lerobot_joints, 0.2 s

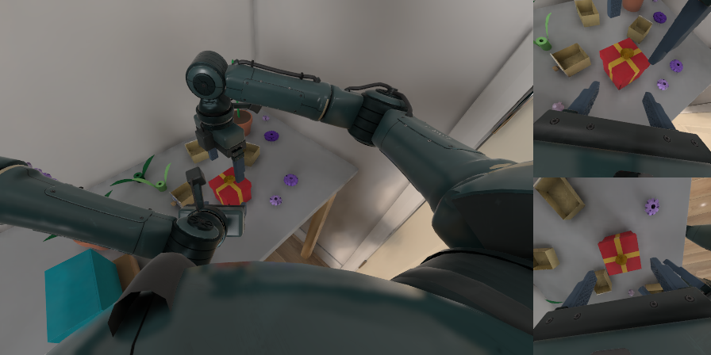R joints 73 24 -71 93 77 -103 134, 465 -76 896, -4 1 -100, -93 -36 3, 92. L joints 93 9 -120 126 -153 76 112, 383 -42 852, 66 -29 -69, -40 -91 -1, 75. Torso joints 349. Base. Camera 101 -29 1272, 60 -25 -77, -38 -92 0
{"right_j1.pos": 72.7, "right_j2.pos": 23.8, "right_j3.pos": -70.6, "right_j4.pos": 93.0, "right_j5.pos": 76.8, "right_j6.pos": -102.7, "right_j7.pos": 134.0, "right_grip.pos": 84, "left_j1.pos": 93.4, "left_j2.pos": 9.0, "left_j3.pos": -120.2, "left_j4.pos": 125.5, "left_j5.pos": -153.0, "left_j6.pos": 76.2, "left_j7.pos": 112.4, "left_grip.pos": 68, "t1.pos": 348.8, "forward.pos": 0.0, "left.pos": 0.0, "turn_left.pos": 0.0}

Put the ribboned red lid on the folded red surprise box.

{"right_j1.pos": 75.2, "right_j2.pos": 24.0, "right_j3.pos": -72.1, "right_j4.pos": 92.9, "right_j5.pos": 79.3, "right_j6.pos": -102.3, "right_j7.pos": 134.6, "right_grip.pos": 84, "left_j1.pos": 93.3, "left_j2.pos": 9.0, "left_j3.pos": -120.3, "left_j4.pos": 125.5, "left_j5.pos": -153.2, "left_j6.pos": 76.2, "left_j7.pos": 112.4, "left_grip.pos": 68, "t1.pos": 349.8, "forward.pos": 0.0, "left.pos": -0.2, "turn_left.pos": 0.0}
